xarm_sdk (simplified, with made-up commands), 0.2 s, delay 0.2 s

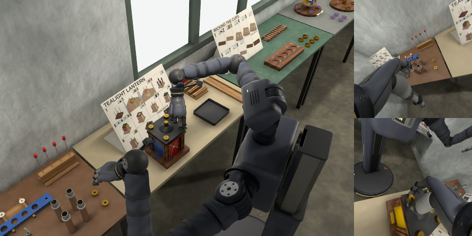R 433 -140 196, 0 0 -100, -50 87 0, 17, tips 15 30 124, 24 62 125, 7 62 125, -10 42 56, -22 41 51. L 443 343 347, 0 0 -100, -100 0 0, 96, tips 15 12 123, 21 -106 124, 4 -106 125, -13 -107 122, -28 -104 102. Base. Camera -26 826 1287, 32 -64 -70, -90 -45 0
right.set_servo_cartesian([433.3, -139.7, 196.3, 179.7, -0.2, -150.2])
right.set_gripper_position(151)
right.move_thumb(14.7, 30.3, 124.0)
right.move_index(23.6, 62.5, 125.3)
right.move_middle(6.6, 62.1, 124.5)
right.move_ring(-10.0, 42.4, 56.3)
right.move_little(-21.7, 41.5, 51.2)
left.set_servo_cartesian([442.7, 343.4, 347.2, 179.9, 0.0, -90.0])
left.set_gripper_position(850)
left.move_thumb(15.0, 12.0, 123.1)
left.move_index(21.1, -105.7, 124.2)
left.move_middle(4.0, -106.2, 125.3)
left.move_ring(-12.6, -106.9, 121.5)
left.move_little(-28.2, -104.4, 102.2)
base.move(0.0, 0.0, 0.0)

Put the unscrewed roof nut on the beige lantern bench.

right.set_servo_cartesian([442.4, -97.0, 245.5, 179.8, 0.0, -168.0])
right.set_gripper_position(22)
right.move_thumb(15.1, 41.3, 120.8)
right.move_index(22.5, 56.9, 123.5)
right.move_middle(6.4, 57.3, 122.6)
right.move_ring(-10.4, 41.9, 56.8)
right.move_little(-21.3, 41.5, 51.2)
left.set_servo_cartesian([442.6, 343.4, 347.2, 179.9, 0.0, -90.0])
base.move(0.1, 0.1, 0.0)
